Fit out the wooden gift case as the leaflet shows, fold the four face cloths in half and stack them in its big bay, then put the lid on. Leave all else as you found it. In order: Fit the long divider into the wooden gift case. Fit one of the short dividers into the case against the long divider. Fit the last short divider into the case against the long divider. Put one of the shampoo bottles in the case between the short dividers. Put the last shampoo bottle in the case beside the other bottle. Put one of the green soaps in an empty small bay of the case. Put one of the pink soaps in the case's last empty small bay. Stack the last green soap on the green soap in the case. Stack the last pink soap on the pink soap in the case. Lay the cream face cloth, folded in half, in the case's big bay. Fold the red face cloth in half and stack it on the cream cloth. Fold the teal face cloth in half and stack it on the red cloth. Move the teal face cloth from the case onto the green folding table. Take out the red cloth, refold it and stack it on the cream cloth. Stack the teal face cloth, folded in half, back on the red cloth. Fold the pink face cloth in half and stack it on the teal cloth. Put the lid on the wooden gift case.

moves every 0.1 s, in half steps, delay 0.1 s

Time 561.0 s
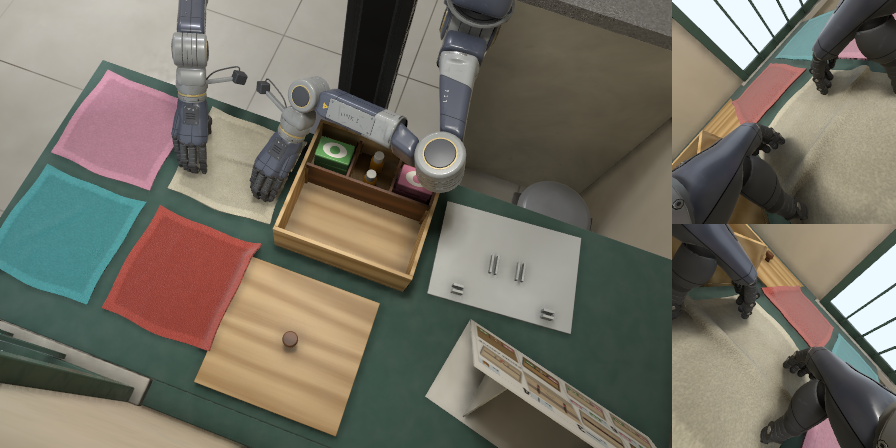C568 R439776399499600499494498400089t514494624i521598625m504598625r488599621l473597606e425747499 L478776384500600499561501579089t515505624i521401626m504401625r487401622l473403606e560713363

Rt501501500
hold
Li500501499
R502504500 L502506500m500501500
hold
Rt501502500m501501500 Li500501500m500501501
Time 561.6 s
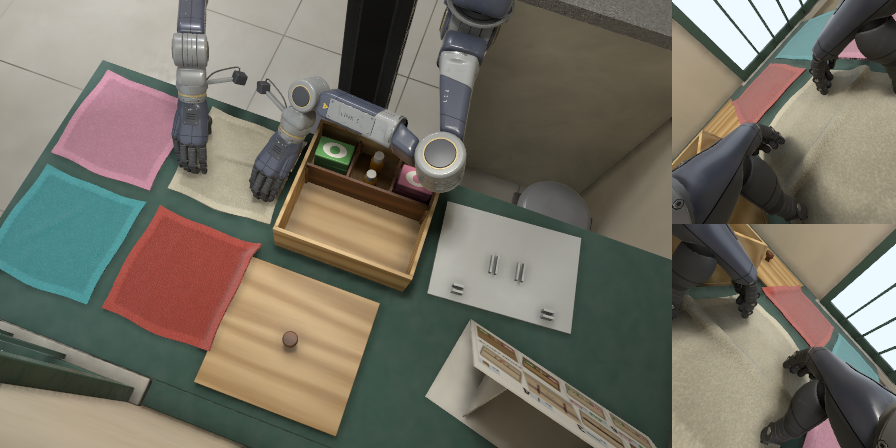C568 R439776399499600499494498400089t514494624i521598625m504598625r488599621l473597606e425747499 L478777384500600499561501579089t515506624i521402625m504401625r487401622l473403606e560713363

Lm500501501
Rt502502500
hold
Rt502504500i500498500m500499500r500499500l500499501 Lt501497500i500502500m500501500l500501501
Rt501508500i500494500m500495500r500494500l500495502 Lt500494500i500508501m500505500r500504500l500505502
Rt500509501l500496502 Ll500504502
Rt500508501i500494500m500494500r500494500l500498501 L504504502t500492501i500507501r500504500
Rt500508500i500494500m500494500r500494500l500493502 Lt500492501i500505500m500505500r500504500l500506502
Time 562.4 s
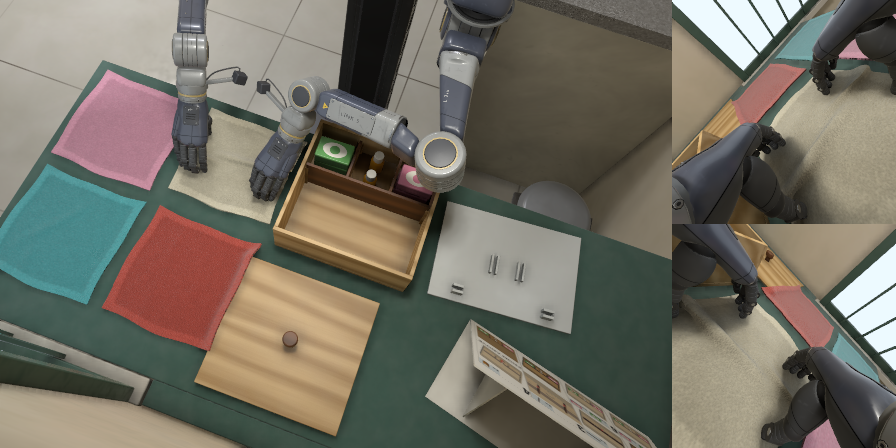C568 R439776399499600498494498400082t515498624i521594625m504596625r488594621l472594608e425747499 L478777384499600498561502579083t515504624i521407625m504403625r487405622l473406608e560713363

Ri500494500m500494500r500494500l500496501 L502506500t500492501m500505500r500504500l500504501
Ri500493500m500494500r500495500l500496501 Li500504500m500505500r500505500l500504501
Rt500508501i500493501m500495501r500495500l500495500 Lt501497500i500505500m500505500r500505500l500505500
Rt500508501i500493501m500495501r500495500l500494500 Li500506500m500505500r500505500l500506500
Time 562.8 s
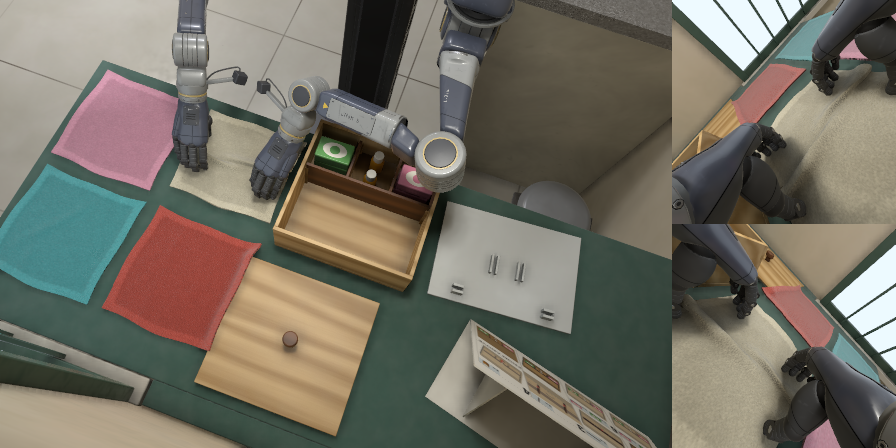C568 R439776399499600499494499400071t515502624i521587625m504590625r488587621l472588609e425747499 L478777384499600499561501579079t514502624i521410625m504406625r487410622l473411609e560713363

Ri500494500m500495500r500495500l500495500 L504506500m500505500r500505500
R500506502i500496500m500495500r500495500l500495500 Li500506500m500505500r500505500l499505500
R500506502t501502500i500496500m500495500r500495500l500495500 L504508500500500500500m500505500r500505500l499506500
R500504502t500501500i500495500m500495500r500495500l500495500 Li500506500m500505500r500505500l500506500
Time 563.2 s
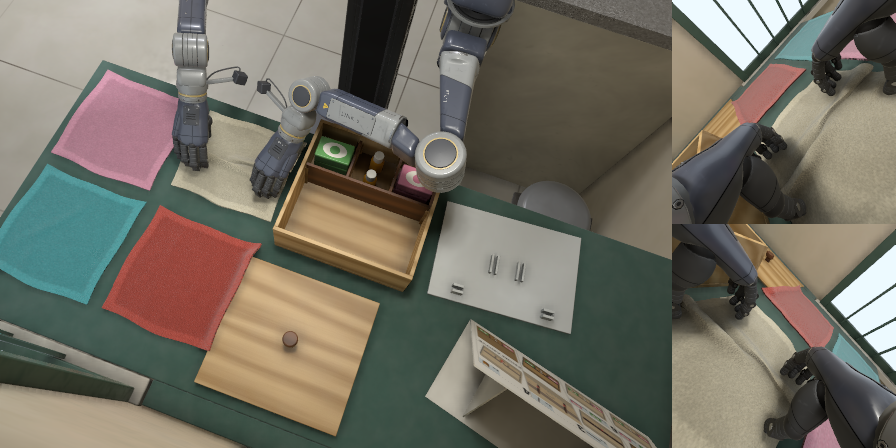C568 R439776399499600498494498400066t514504624i521583626m504587625r488581621l473580609e425747499 L478777384499600498561502579074t515502624i521415625m504410625r487416622l473419609e560713363

Rm500495500r500495500l500495500 Lm500505500r500505500l500506500
Ri500495500m500495500r500495500l500495500 Li500505500m500505500r500505500l500506500
Ri499495500m500495500r500495500l500495500 Li500505500m500505500r500505500l500506500
Ri499495500m500495500r500495500l500495500 L504506500i500505500m500505500r500505500l500505500
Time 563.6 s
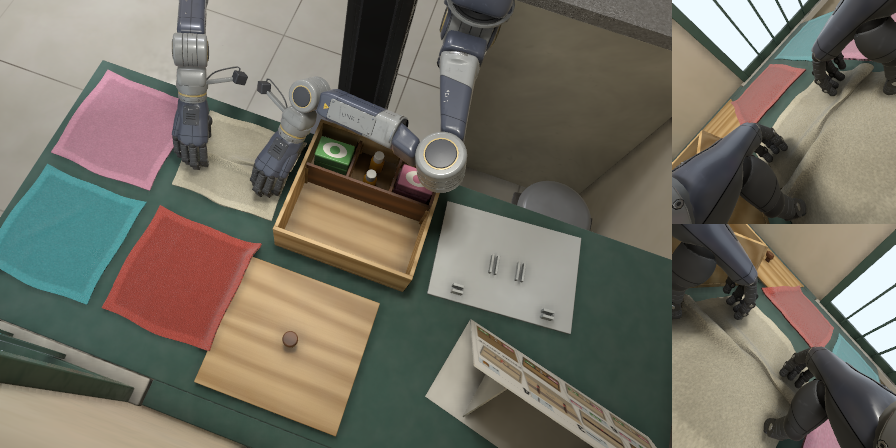C568 R439776399499600498494498400062t515504624i522579626m504582625r488574621l472574609e425747499 L478777384499600499561502579072t515502624i521417625m504413625r488422622l472427609e560713363

R500506502i500494500m500495500r500495500l500495500 Li499505500m500505500r500505500l500505500
Ri500494500m500495500r500496500l500495500 Li499505500m500505500r500505500l500505500
R500504502i500494500m500495500r500495500l500495500 Li499505500m500505500r500505500l500505500
Ri500493499m500495499r500496500l500495500 Li500501500m500505500r500505500l500505500
